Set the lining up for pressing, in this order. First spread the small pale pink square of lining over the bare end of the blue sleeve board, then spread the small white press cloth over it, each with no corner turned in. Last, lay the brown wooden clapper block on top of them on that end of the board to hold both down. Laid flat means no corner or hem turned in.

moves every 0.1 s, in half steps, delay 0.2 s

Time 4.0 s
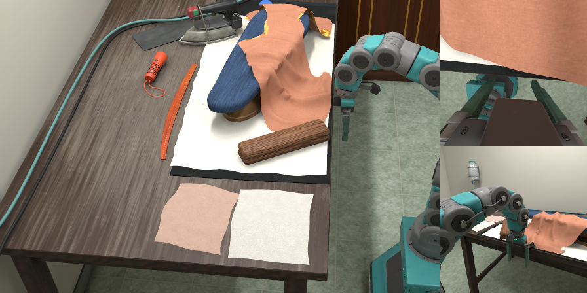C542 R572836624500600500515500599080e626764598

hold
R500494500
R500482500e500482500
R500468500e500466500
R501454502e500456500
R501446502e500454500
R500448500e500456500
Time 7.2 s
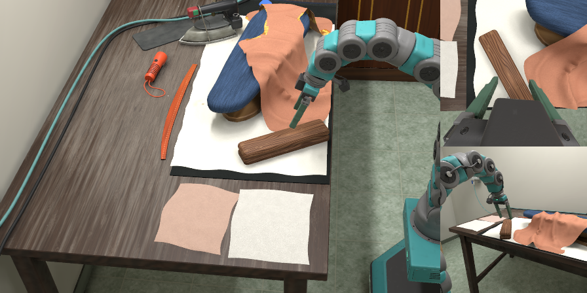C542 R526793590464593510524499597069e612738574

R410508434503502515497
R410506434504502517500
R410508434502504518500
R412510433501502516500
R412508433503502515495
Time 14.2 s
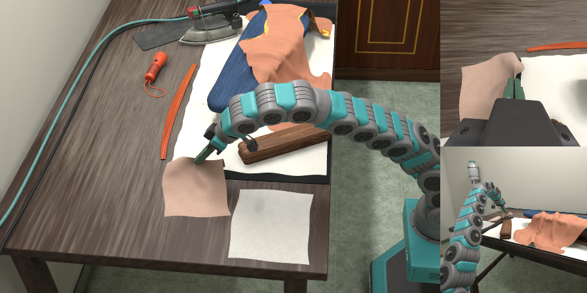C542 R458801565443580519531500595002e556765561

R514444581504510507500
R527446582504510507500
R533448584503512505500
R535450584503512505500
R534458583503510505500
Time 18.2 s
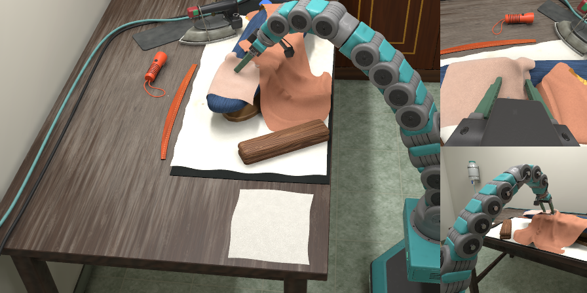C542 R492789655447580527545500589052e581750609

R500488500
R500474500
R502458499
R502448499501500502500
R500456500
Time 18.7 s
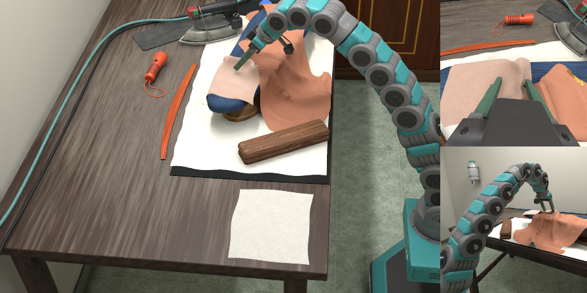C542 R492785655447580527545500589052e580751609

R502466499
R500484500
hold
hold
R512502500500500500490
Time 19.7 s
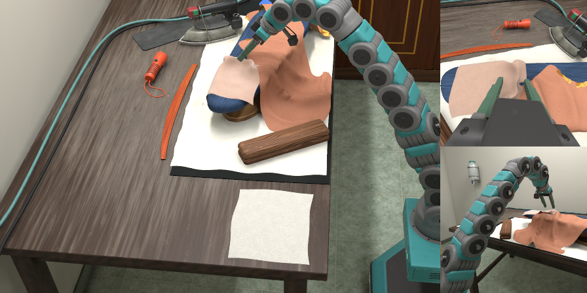C542 R496779656447580527545500589042e580750610

R524514501
R526512500499500498480
R524510501499500498500
R520514501
R513506501
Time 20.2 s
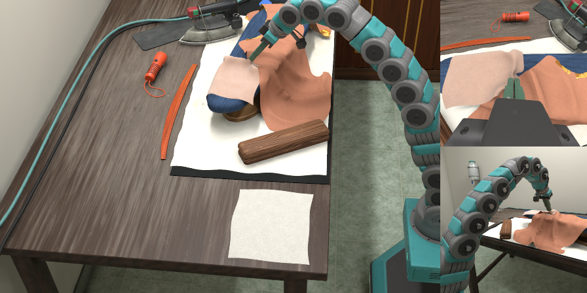C542 R502783656448581527545500589000e588747609

R507498500
hold
hold
R502508499
R502518499
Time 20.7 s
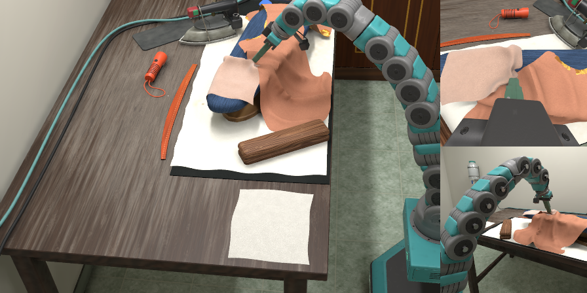C542 R504785656448581526545500589000e590746608

R500520500
R497514502
R497506502500500500500
hold
hold
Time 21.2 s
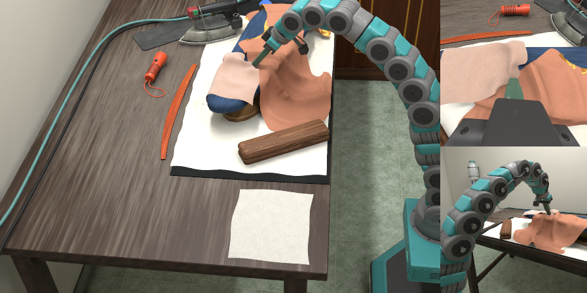C542 R503789656448581526545500589000e591747609

hold
hold
hold
R501502502
R508502502
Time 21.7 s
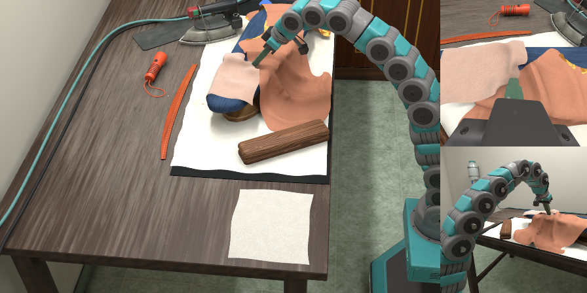C542 R503789656448582526545500589000e591747609

R516500502
R523500502
R523500502
R523500502
R522502500
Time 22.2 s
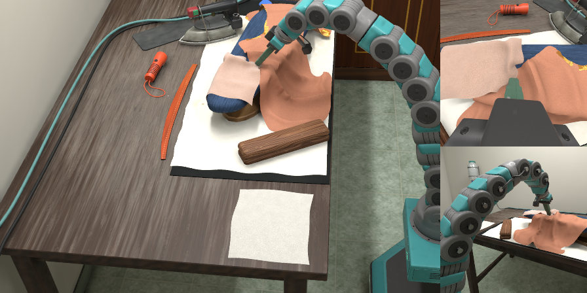C542 R506789656448581526545500589000e594746608

R522502500
R523500502
R523500502
R520500501
hold
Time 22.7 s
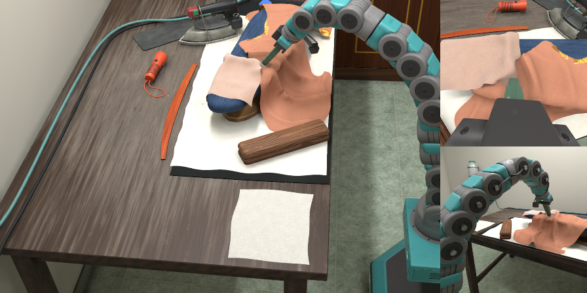C542 R512789657448581526545500589000e599744608

hold
R503500501
hold
hold
hold
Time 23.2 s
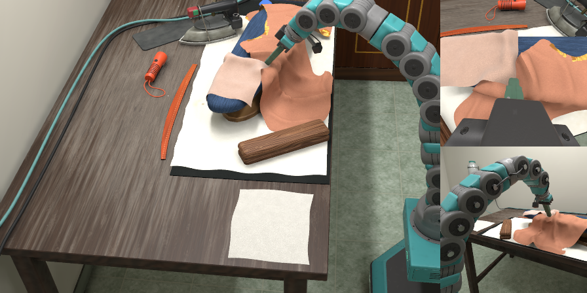C542 R514789657448581526545500589000e601744608

hold
hold
R502484499
R499466498500500500518
R485452484500498500500
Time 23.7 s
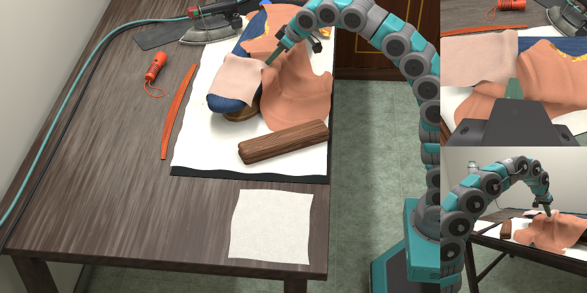C542 R514789657448582526545500589000e601744608

R470446469500496500540
R459452455500494500540
R454462451500494500540
R462470460501494502540
R474480471501496502537
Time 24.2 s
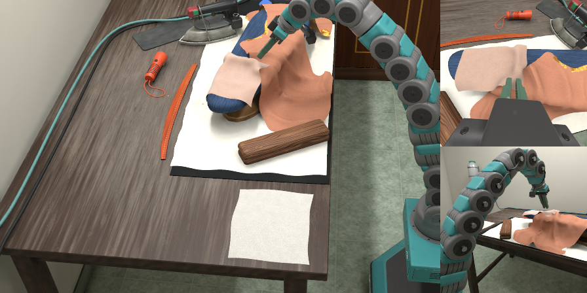C542 R507777649448582524542500591013e593743606

R487490487
hold
hold
hold
R508508509500500500486
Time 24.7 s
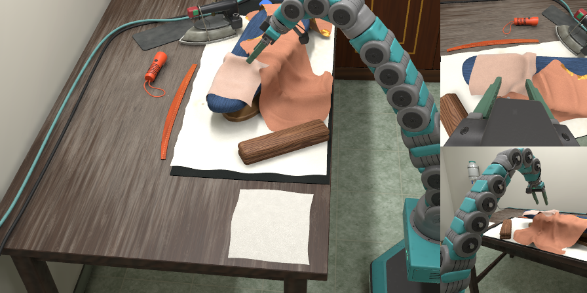C542 R502773644447582523540500592055e586745604

R513520520500502500469
R517524527500504500500
R518530529500506500460
R517530527500506500462
R519528526500504500463
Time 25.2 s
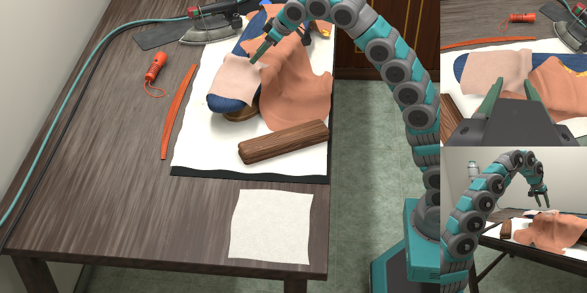C542 R504778649448582524542500591042e589744605

R516528521
R511528514500502500500
R507530507
R503524505
R504514502
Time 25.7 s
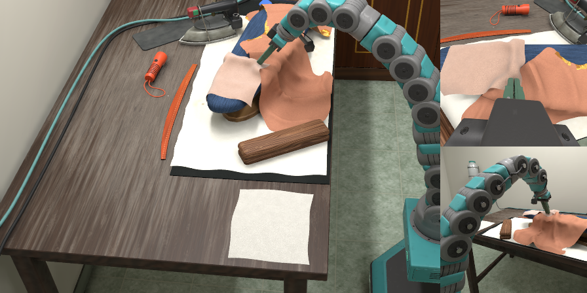C542 R508787654449582526545500589000e595745607

R504504502
R507500507
R512500511
R513500513
R512500511
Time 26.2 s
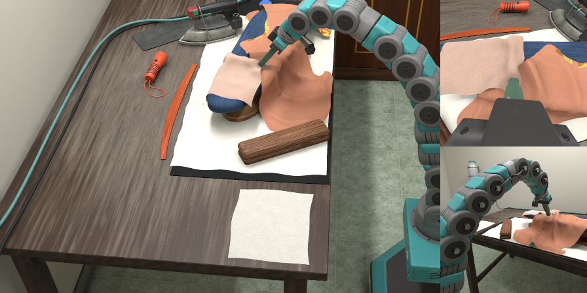C542 R508789656448582526545500589000e596745608

hold
hold
R503500501
hold
hold
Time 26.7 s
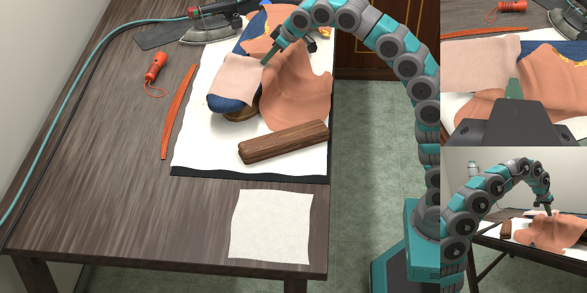C542 R510789657448582526545500589000e597745609

hold
R503480501
R501458497500500500510
R494442480500498500508
R487440458500496500516
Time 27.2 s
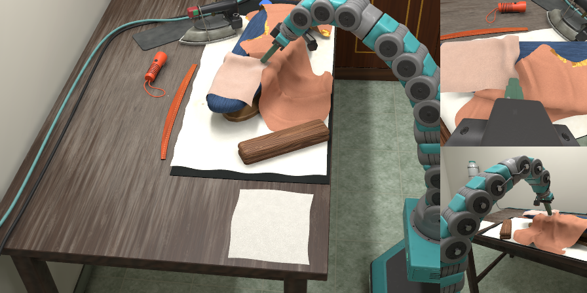C542 R510785657449582526545500589000e596745609

R475460428500494500500
R469484404500490500525
R465494391500488500500
R466494393500488500532
R465496394499488498500
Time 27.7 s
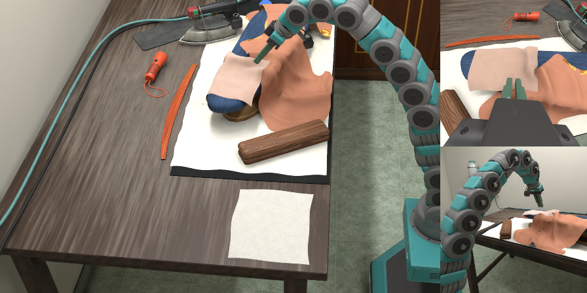C542 R504777640447582523539500592012e592743602

R465498394497488499523
R471504393497488499500
R482508390500488500511
R494516392500490500500
R507522393498490501500
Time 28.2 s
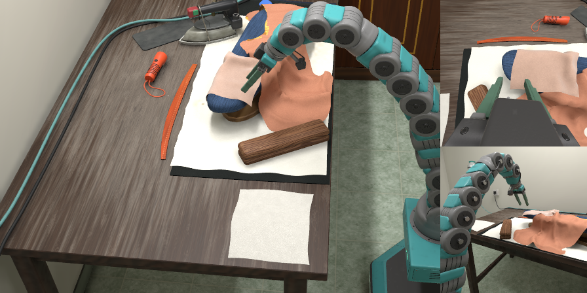C542 R495777610446583517529499596053e588742587

R519530397497492499500
R529534401497492499500
R536540405500492500500
R539540406500494500500
R542540406497494499500
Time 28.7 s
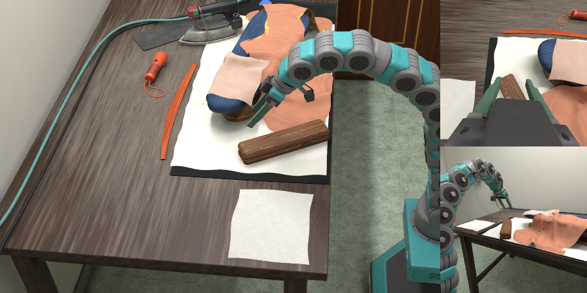C542 R499786581445582513522500598054e596741570

R537544407497494499500
R535542406
R528544403499496498500
R517544405
R508542414499498498500
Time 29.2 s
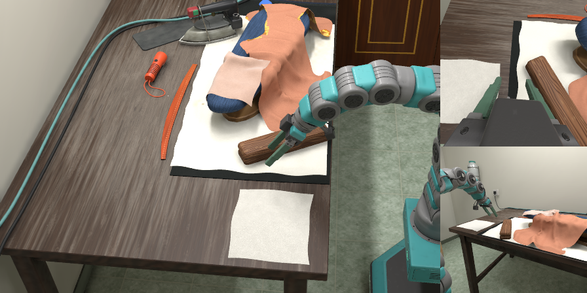C542 R510799552443582510517500599054e610745550

R504532433
R502520456
R502510477
hold
hold
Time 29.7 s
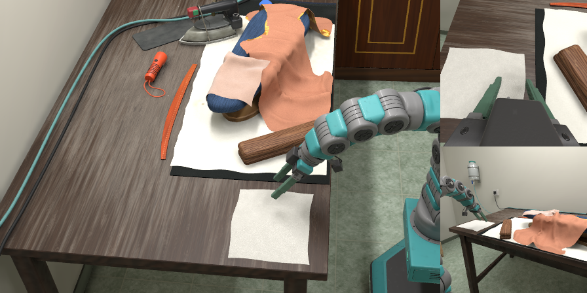C542 R511807536444582510516500599054e611749540

hold
hold
R501510502
R501522502
R500530500
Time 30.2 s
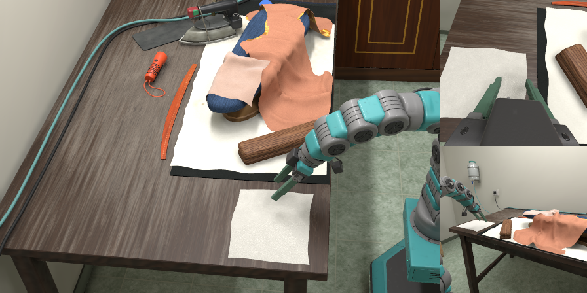C542 R511807536444582509516500599054e611749539

R500532500
R502528503
R502520503
R501508502
hold
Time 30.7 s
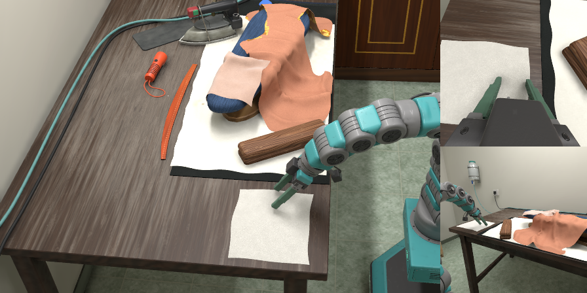C542 R511816536444582509516500599054e611752538

hold
R500500500
R500502500
R501502502
R501502502
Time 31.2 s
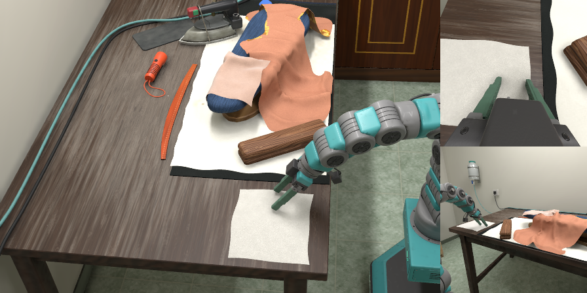C542 R511817536444582509516500599054e610752538

R501504502500500500495
R502504503
R502504503500502500490
R503504505500502500490
R502506506499500498500
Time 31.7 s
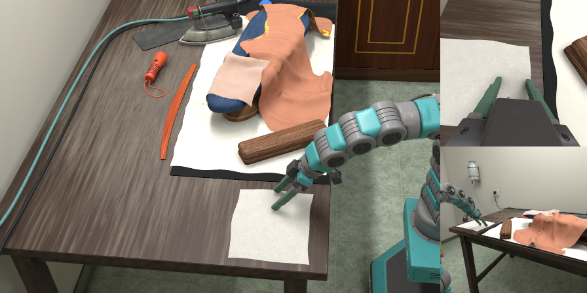C542 R511817536443582509516500599054e611752538

R502506506
R502506506
R502506506499500498490
R502506506499500498490
hold
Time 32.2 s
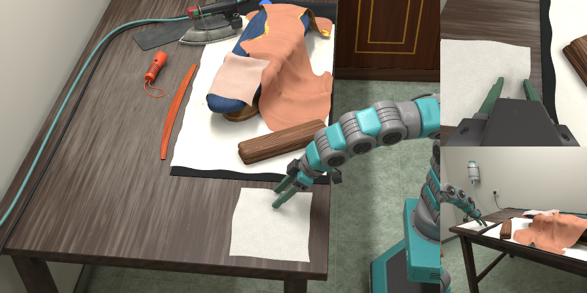C542 R511817537443582509516500599040e611752538

R500508504500500500493
R502508506
R502508506499502498497
R502508506
R502508506501500497496
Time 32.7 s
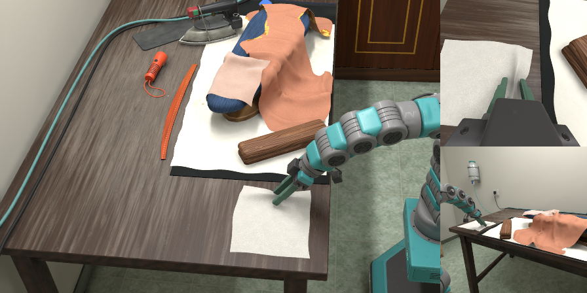C542 R511817537443581509516500599025e612752538

hold
R502508506499500498495
R503508508
R502508506499502498497
R503508508
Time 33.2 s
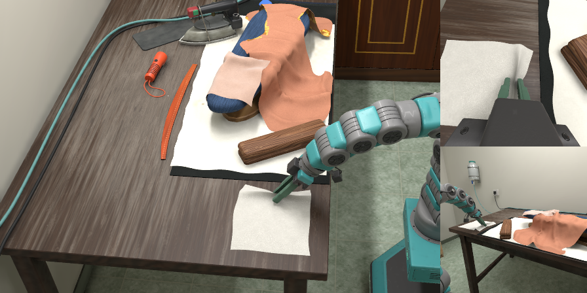C542 R511817538443581509516500599016e612752539

R502508506501500497494
R502508506501500497494
R502508506
R503508508
R503508508
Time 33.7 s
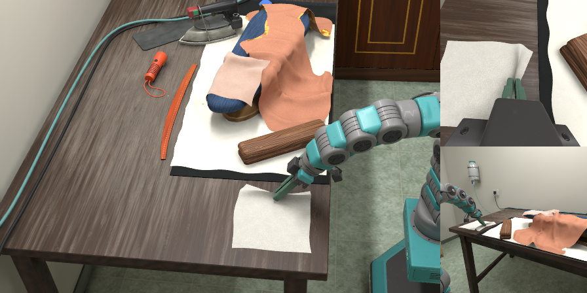C542 R511817539443582509516500599005e612752539

R503508508
hold
hold
hold
R502508506
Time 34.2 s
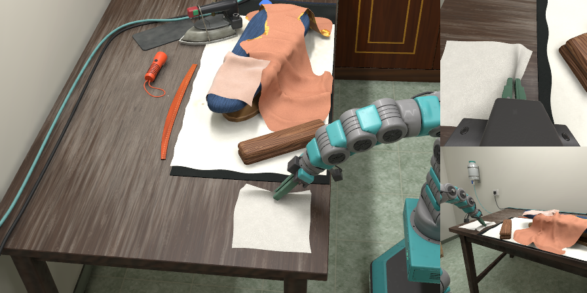C542 R512817539443581509516500599005e612752539

hold
hold
hold
hold
hold
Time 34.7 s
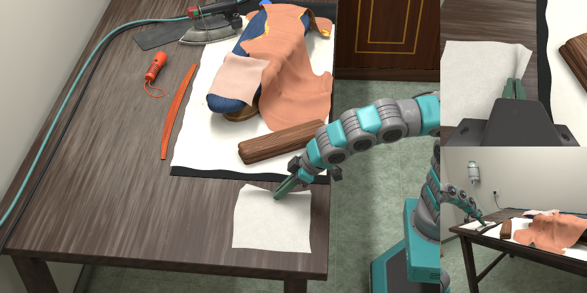C542 R512817539443581509516500599005e612752540

hold
hold
R492494513
R484482520
R484474523499500498495
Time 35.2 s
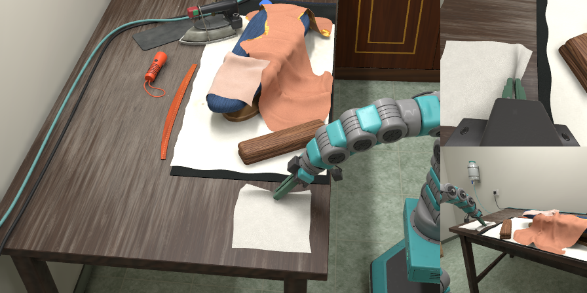C542 R512817539443582509516500599004e612752540

R486474519
R490482511
hold
hold
hold
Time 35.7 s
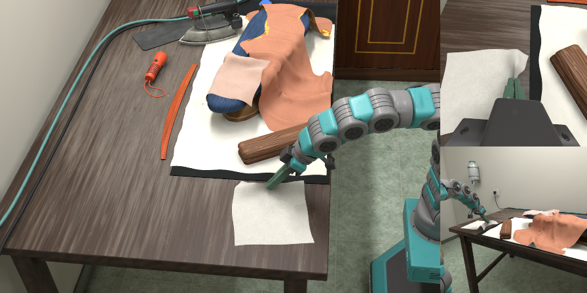C542 R508811544444582509516500599002e608750544

hold
hold
R490484511500498500500
R479466523501494502500
R465450534501492502500
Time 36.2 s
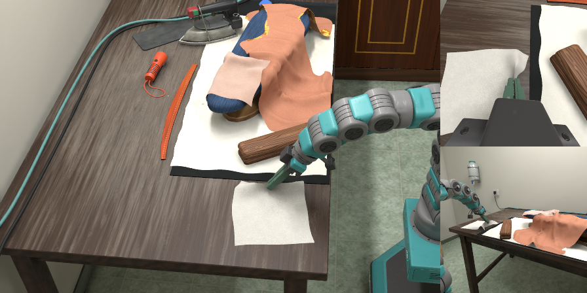C542 R507811544444582509516500599002e608750543

R456438543499490503500
R449436547499492503500
R448436553500496504500
R443444556502500506500
R441448560500504507500
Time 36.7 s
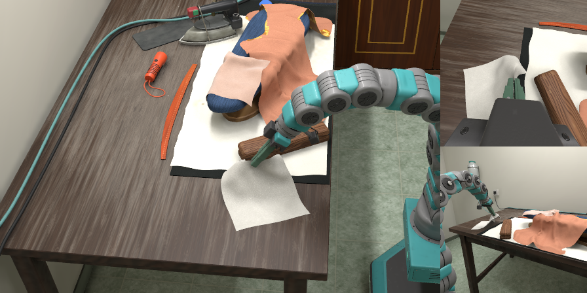C542 R496797554443582506509500600002e598745554

R438454562501510509500
R435460566501514509500
R436460563501516509500
R438460566502516511500
R449462576502520511500
